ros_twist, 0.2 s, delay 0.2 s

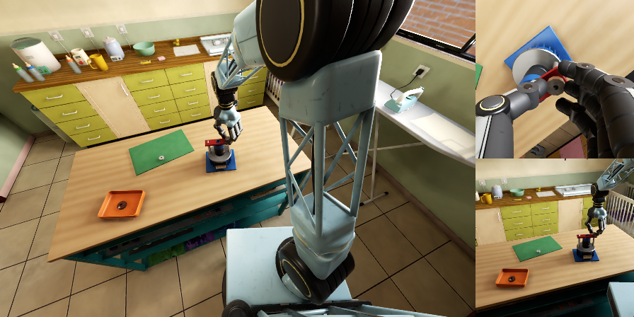R 603 226 196, 0 0 -100, -54 -84 -1, 21, tips 0 -22 176, 30 12 176, 0 23 179, -30 13 176. Camera 15 201 784, 61 -2 -79, -4 -100 0

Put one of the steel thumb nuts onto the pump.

twist: {linear: {x: 0.001, y: -0.001, z: -0.001}, angular: {x: 0.01, y: -0.01, z: -0.79}}
gripper: {position: 0.006}
thumb: {thumb_x: 0.000, thumb_y: 0.000, thumb_z: 0.000}
index: {index_x: 0.000, index_y: 0.000, index_z: 0.000}
middle: {middle_x: 0.000, middle_y: 0.000, middle_z: 0.000}
ring: {ring_x: 0.000, ring_y: 0.000, ring_z: 0.000}
